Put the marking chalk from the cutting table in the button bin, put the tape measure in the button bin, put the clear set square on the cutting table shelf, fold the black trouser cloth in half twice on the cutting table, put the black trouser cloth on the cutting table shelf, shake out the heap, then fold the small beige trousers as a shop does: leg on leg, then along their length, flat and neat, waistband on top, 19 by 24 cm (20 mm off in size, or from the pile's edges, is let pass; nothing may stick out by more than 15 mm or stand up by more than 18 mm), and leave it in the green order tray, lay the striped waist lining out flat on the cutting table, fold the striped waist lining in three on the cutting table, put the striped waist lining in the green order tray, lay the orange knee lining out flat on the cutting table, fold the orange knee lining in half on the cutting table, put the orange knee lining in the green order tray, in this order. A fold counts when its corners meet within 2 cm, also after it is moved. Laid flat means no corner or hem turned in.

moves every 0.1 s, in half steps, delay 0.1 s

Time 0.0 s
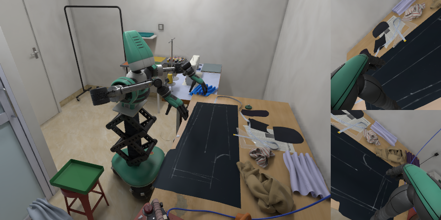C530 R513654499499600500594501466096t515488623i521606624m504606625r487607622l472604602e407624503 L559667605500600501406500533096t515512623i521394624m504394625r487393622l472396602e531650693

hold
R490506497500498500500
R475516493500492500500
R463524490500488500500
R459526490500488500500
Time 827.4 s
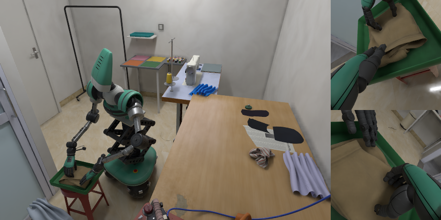C530 R315809536500600497503497400057t515511624i521583626m504583625r488584622l473586609e331746642 L364805511512599499599488496029t556396574i527357597m504348603r482355598l460377585e454713513

L475494515m500499499
Rt499500500 L473496515500504500500
Ri500500499 L475498515
L476498517500504500500
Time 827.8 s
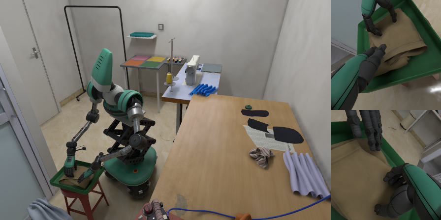C530 R315809536500600497503497400057t515511624i521583626m504583625r488584622l473586609e331746642 L359804514512599499599488494029t556396574i527357597m504347602r482355598l460377585e452714513

L479504512e480504498
Rm500501500 L486516505e482504500
L496526498
L500528498
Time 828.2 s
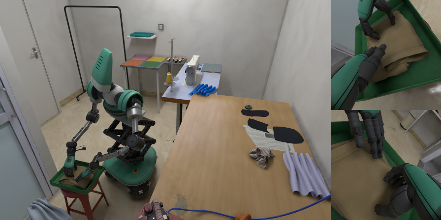C530 R315809536500600497503497400057t515511624i521583625m504583625r488584622l473586609e331746642 L355806516513599499599487493029t556396574i527357597m504347602r482355598l460377585e447715513

L500526496
Rt501500500 L500520498
Ri500500501 L500512500
hold
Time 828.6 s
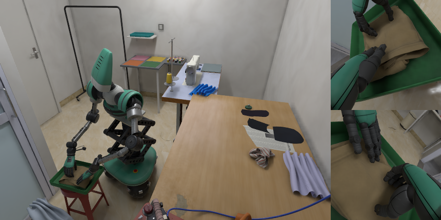C530 R315809536500600497503497400058t515511624i521583625m504583625r488584622l473586609e331746642 L355811515512599499599488493029t556396574i527357597m504347602r482355598l460377585e445717514

hold
hold
L500494500i500500499
Rm499500500 L500486502500502500500
Rt499500500 L502476502500504500500
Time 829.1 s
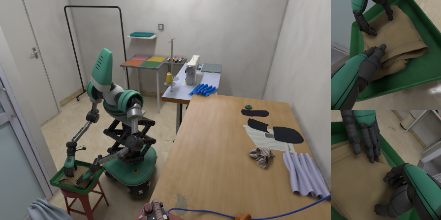C530 R315809536500600497503497400058t515511624i521583626m504583625r488584622l473586609e331746642 L355811515512599499599488493030t556396574i527357597m504346602r482355598l460377585e445717514

L502470502500504500500
Ri500500499 L503468506500504500500
Rm501499500 L505472510500506500500
L506482517500512500500i500500501
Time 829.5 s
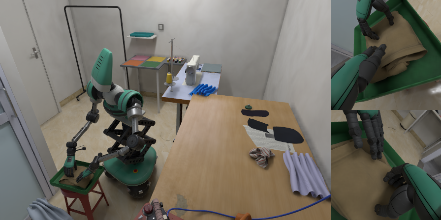C530 R315809536500600497503497400057t515511624i521583626m503583625r488584622l473586609e331746642 L356805516512599498599488490030t556396574i527357596m504347602r482355598l460377585e448715513

L509492525500516500500
L511498531502516498500
Rt500500499 L513500531502516498500
L511504527500514500500
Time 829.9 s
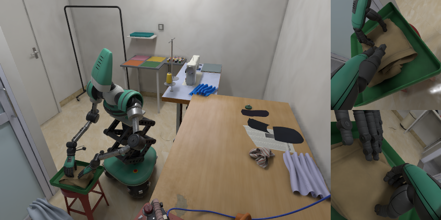C530 R315809536500600497503497400057t515511624i521583625m504583625r488584622l473586609e331746642 L358803521512599497597488480030t556396574i527356597m504347602r482355598l460377585e449714513

L510512521500510500500
Rt501500500 L507522513500506500500
Rt501500501i500500501 L503528506
L502526502
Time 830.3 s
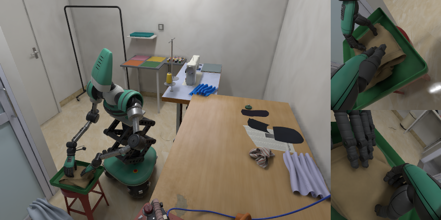C530 R315809536500600497503497400057t515510624i521583625m504583625r488584622l473586609e331746642 L360805525512599496595488472030t556396574i527357597m504347602r482355598l460377585e450714513

Rt500500501m500501500 L502518502
L502510500
hold
hold
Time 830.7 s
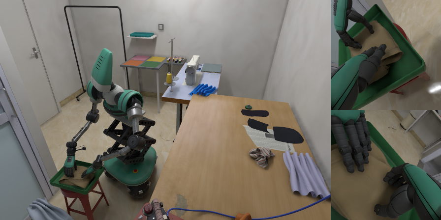C530 R315809536500600497503497400058t515510625i521583626m504583625r488584622l473586609e331746642 L360809526512599496595488472030t556396574i527357597m504346602r482355598l460377585e449716514

hold
L504500500
Rm500500501 L508500497
L514500495
L517500494
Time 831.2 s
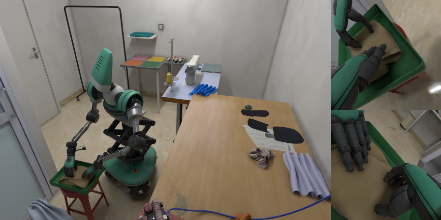C530 R315809536500600497503497400058t515511625i521583626m504583625r488584622l473586609e331746642 L361810525512599496595488472030t556396574i527357597m504346601r482355598l460377585e449716514

L519500494
Ri501500499 L519500494m500501501
Rm500500499 L521500494
L519500494
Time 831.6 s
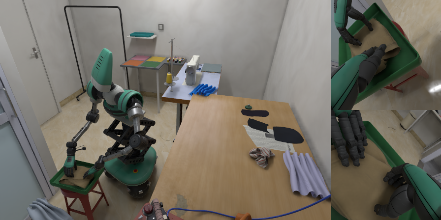C530 R315809536500600497503497400057t515511625i521583626m504583626r488584622l473586609e331746642 L364810524512599496595488472030t556396574i527357597m504346601r482355598l460377585e452715514

Rt499500499 L519502494
L519502494
L519502494e510488495
Ri499500500 L519502494m501502502
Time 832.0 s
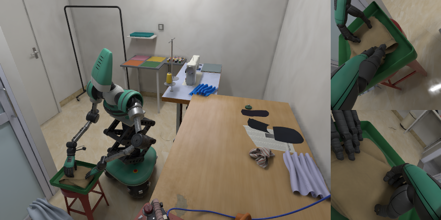C530 R315809536500600497503497400057t515511624i522583625m504583625r488584622l473586609e331746642 L368810523511599496595488472030t556396574i527356597m504346601r482355598l460377585e456713514

L519502492
L519504494
Rt500500501i500500501 L518504496m500502503
L514504497
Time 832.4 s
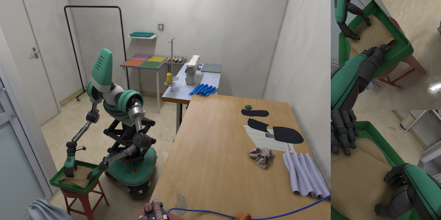C530 R315809536500600497503497400057t515511624i521583625m504583625r488584622l473586609e331747642 L372810521511599496595488472030t556396574i527356597m505346600r482355598l460377585e458711513

Ri500499501
Lm500504505
Rm500500501
Lm500505505r501500500
Lm500505505
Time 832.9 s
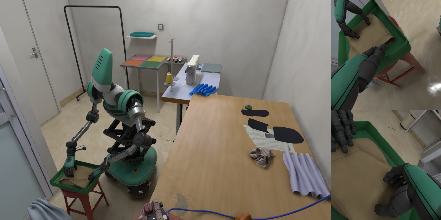C530 R315809536500600497503497400057t515511625i521583626m504583626r488584622l473586609e331747642 L374810521511599496595488472030t556396574i527356597m505346601r483355597l460377585e459711513

Lm500505505
hold
Lr499500500
Ri500500499 Lm499505505
Rt500500499m500500499
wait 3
L502504498
Rt499500500 L502506498m500503505
L502508500
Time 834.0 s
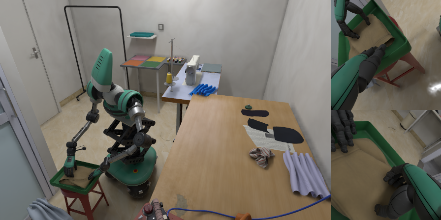C530 R315809536500600497503497400057t515511624i521583625m504583625r488584622l473586609e331747642 L374811521511599496595489472029t556396574i527356597m504347602r482355597l460377585e459711513

Rt499499501m500500501 L502508500m500504505
hold
Ri500500501
Lm500504504
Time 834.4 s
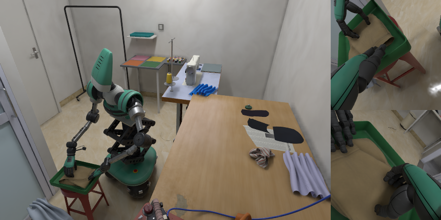C530 R315809536500600497503497400058t515510624i521583625m504583626r488584622l473586609e331746642 L374811521510599496595490472029t556396574i527357597m504347603r482355597l460377585e459711514

Lm500504504
L502504500m500504503
L502494498m500504503
L502480498m500504502
L502464496
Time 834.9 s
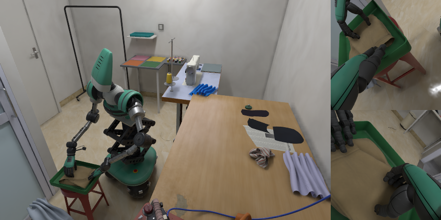C530 R315809536500600497503497400057t515511625i521583626m504583626r488584622l473586609e331747642 L374810521510599497595490472028t556396574i527357597m504349605r482355597l460377585e459711514

Rm500500499 L497452492m501498494
Rt500500499i499500499 L490458477500504500500m500495493
L486472459502506502500m500495496
Rm500501500 L483482450502506504500
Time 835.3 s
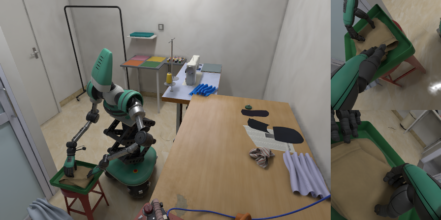C530 R315809536500600497503497400057t515510625i521583626m504583625r488584622l473586609e331747642 L374802519511599496595488471028t556396574i527357597m505349602r482355597l460377585e462707512

L480484448502508504500
L482486446500508504500
Ri501500500 L482486446501508506500
Rt500501501 L480488448501508506500
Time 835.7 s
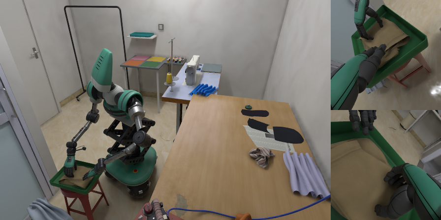C530 R315809536500600497503497400058t515510624i520583625m504583625r488584622l473586609e331747642 L370799508508600497594492466029t556396574i527357597m504347602r482355597l460377585e458706511

Rm500500501 L480490448503508506500
Rt501501501i500499501 L478496446503508506500
L478500448503510506500e461510496
L481500458502508504500
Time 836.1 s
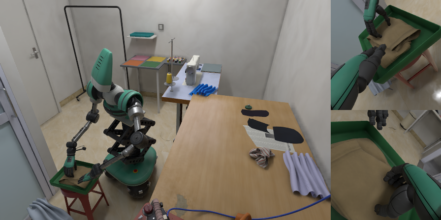C530 R315809536500600497503497400057t515511625i521583625m504583625r488584622l473586609e331747642 L366796498504600499592496461029t556396574i527357597m504347602r482355597l460377585e453709511

L487498469500506504500
L494500485
hold
hold
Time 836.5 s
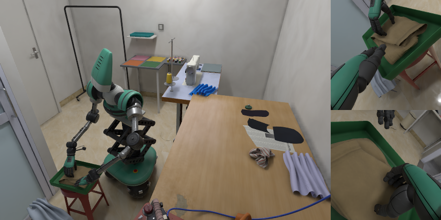C530 R315809536500600497503497400057t515511625i521583626m504583626r488584622l473586609e331747642 L362796490500600500590500455029t556396574i527357597m504347602r482355597l460377585e448710510

hold
R500490502t500500499i500500499
R500476502m500500499
R498462500
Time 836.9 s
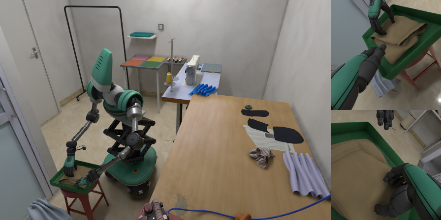C530 R315807536500600497503497400057t515511624i521582625m504583626r488584622l473586609e331747643 L362797490500600500590500456029t556396574i527357597m504347602r482355597l460377585e448710510

R496452500
R485454510
R474460521500502500500m500500501
R467464526
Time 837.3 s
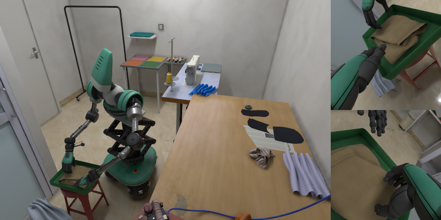C530 R313798538500600497502497400057t515511624i521582625m504583625r488584622l473586609e329746645 L362797490500600500590500456029t556396574i527357597m504347602r482355597l460377585e448710510

R467466526500502500500
R467466526e488494521
R467466526500502500500
R467466526
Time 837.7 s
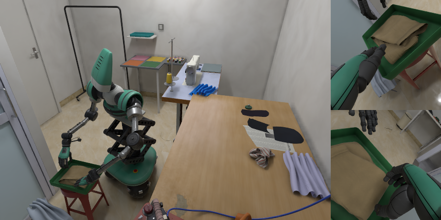C530 R305791543500600496501496400057t515511624i521582625m504583626r488584622l473586609e326745650 L362797490500600500590500456029t556396574i527357597m504347602r482355597l460377585e448710510

R468468525500502500500
R472472521
R481480514
R491490507
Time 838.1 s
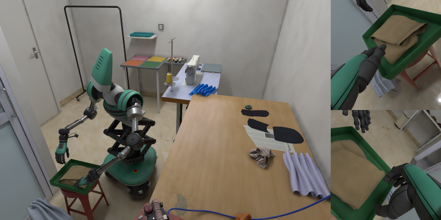C530 R299785548500600496500496400057t515511624i521582625m504583626r488584622l473586609e322743654 L362797490500600500590500456029t556396574i527357597m504347602r482355597l460377585e448710510

hold
R500500502
hold
L500500502
L503500506500498498500
L505500512497496494500
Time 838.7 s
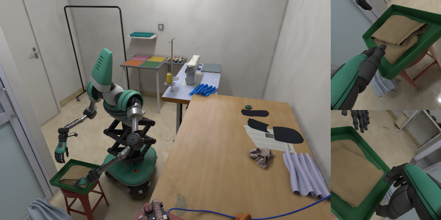C530 R298784549500600496500496400057t515511624i521582625m504583626r488584622l473586609e322742655 L362797490500600500590500456029t556396574i527357597m504347602r482355597l460377585e448710510

L508500519495496490500
L513500525495494488500
L513500525495494488500
L513500527495494488500
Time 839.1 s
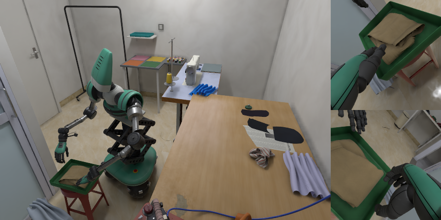C530 R298784549500600496500496400057t515511624i521582625m504583626r488584622l473586609e322742655 L364797493506600497591493459029t556396574i527357597m504347602r482355597l460377585e450708510

L513500527495492488500
L513500527495492488500
L513504525497494488500
L512510521497494490500
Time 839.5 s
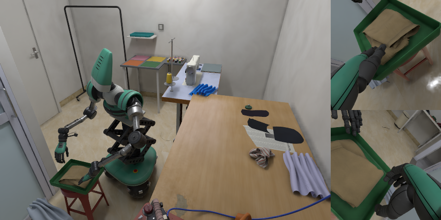C530 R298784549500600496500496400057t515511624i521582625m504583626r488584622l473586609e322742654 L367797499515599494592484464029t556396574i527357597m504347602r482355597l460377585e452706509

L510518515497496492500
L507524511497496494500
L507526509500496496500
L507528509500498498500e492506501
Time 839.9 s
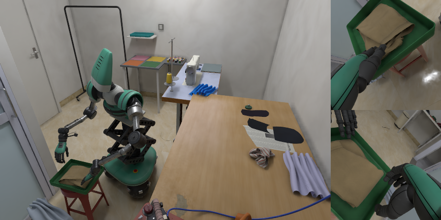C530 R298784549500600496500496400057t515511624i521582625m504583626r488584622l473586609e322742654 L370801502522597492592477468029t556396574i527357597m504347602r482355597l460377585e451706509

L505528506500498498500
L502526502
L502522500
L500516500
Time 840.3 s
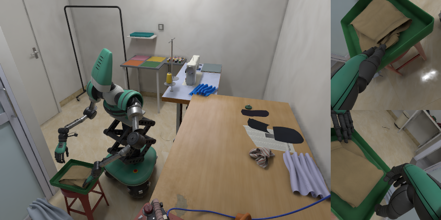C530 R298784549500600496500496400057t515511624i521582625m504583626r488584622l473586609e322742654 L371807503523597493592475470029t556396574i527357597m504347602r482355597l460377585e449708509

L500508500
hold
hold
L500496500m500501502
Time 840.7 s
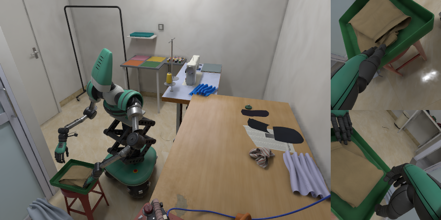C530 R298784549500600496500496400057t515511624i521582625m504583626r488584622l473586609e322742654 L371809503522597493592476470030t556396574i527357597m505346601r482355597l460377585e449709510

L500488502
L500478502
L500470502
L498466502
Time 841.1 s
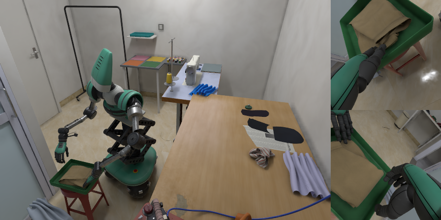C530 R298784549500600496500496400057t515511624i521582625m504583626r488584622l473586609e322742654 L371807504523597493592476470030t556396574i527357597m504347602r482355597l460377585e450708510

L500468504m500500499
L501476510
L502482516
L503488524
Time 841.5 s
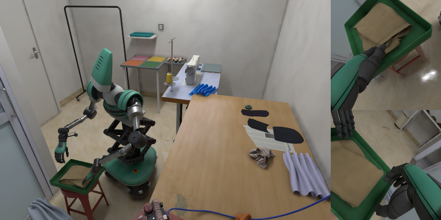C530 R298784549500600496500496400057t515511624i521582625m504583626r488584622l473586609e322742654 L371800505523597492592476470029t556396574i527357597m504347603r482355597l460377585e452705509

L503494530
L505502528
L504508522
L503518512
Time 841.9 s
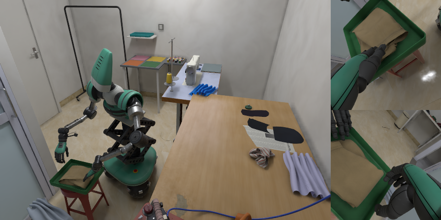C530 R298784549500600496500496400057t515511624i521582625m504583626r488584622l473586609e322742654 L371799510523597492592476470029t556396574i527357597m504347602r482355597l460377585e454705509

L501526506
L500530500
L500530500e486508501
L502524500
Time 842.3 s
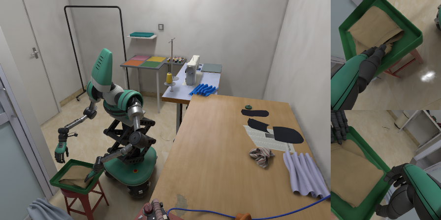C530 R298784549500600496500496400057t515511624i521582625m504583626r488584622l473586609e322742654 L372804511523597492592475470029t556396574i527357597m504347602r482355597l460377585e453707510

L500516500
R500500500 L500510500
hold
hold
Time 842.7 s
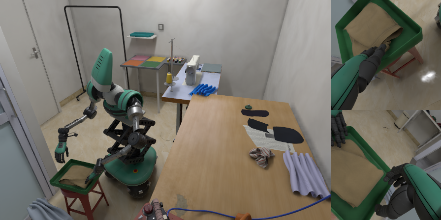C530 R298784549500600496500496400057t515511624i521582625m504583626r488584622l473586609e322742654 L372808511523597492592476470030t556396574i527357597m504346601r482355597l460377585e451708510

hold
L502488500500500500500m500501501
L502472498500500502500m500501502
L500456496500500504500
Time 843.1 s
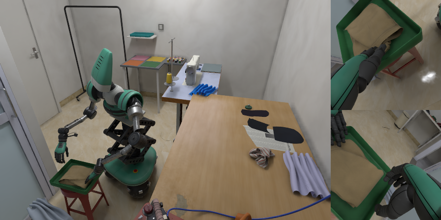C530 R298784549500600496500496400057t515511624i521582625m504583626r488584622l473586609e322742654 L372806511522597493592477470030t556396574i527357597m504347601r482355597l460377585e452708510

L497448490503502506500m500500501
L491460473505506510500
L487478451505508512500m500500499
L484488441505510514500
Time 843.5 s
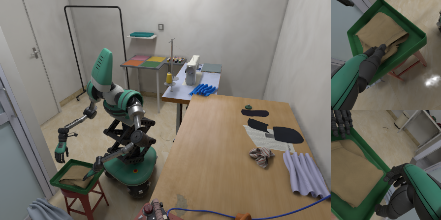C530 R298784549500600496500496400057t515511624i521582625m504583626r488584622l473586609e322742654 L371798507516598494593483467030t556396574i527357597m504347602r482355597l460377585e456704509

L482488442506510515500
L484490441506510515500
L486490443505510514500
L487492453505508512500
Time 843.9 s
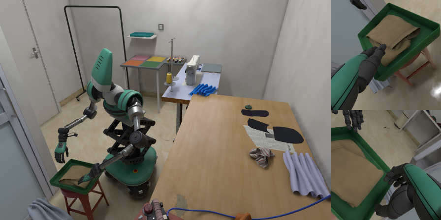C530 R298784549500600496500496400057t515511624i521582625m504583626r488584622l473586609e322742654 L367796496506600498591493460029t556396574i527357597m504347602r482355597l460377585e453706509

L490494467503506508500
L494496483500504504500
hold
hold
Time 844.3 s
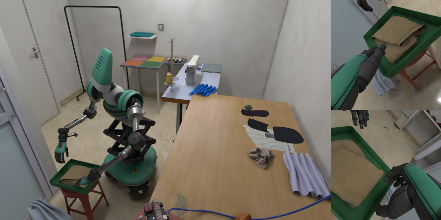C530 R298784549500600496500496400057t515511624i521582625m504583626r488584622l473586609e322742654 L364794489500600500590500456029t556396574i527357597m504347602r482355597l460377585e450709510

hold
Lt503502501i500502502m500500501
Lt518519512i498510510m500506507r501502502
Lt521548530i496522520m500519516r502511511l502503504
Lt500576544i495531522m500534519r504521517l506508510
